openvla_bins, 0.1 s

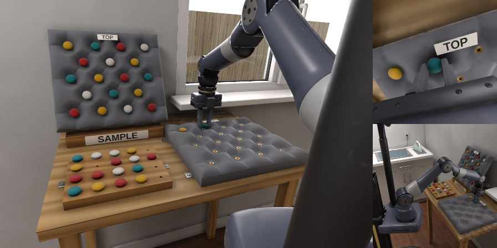R 71 -3 901, -5 93 37, 93 -10 36, 28. Base. Camera 359, 5 -93 -37

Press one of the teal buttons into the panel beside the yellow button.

128 128 128 128 128 129 47 128 128 128
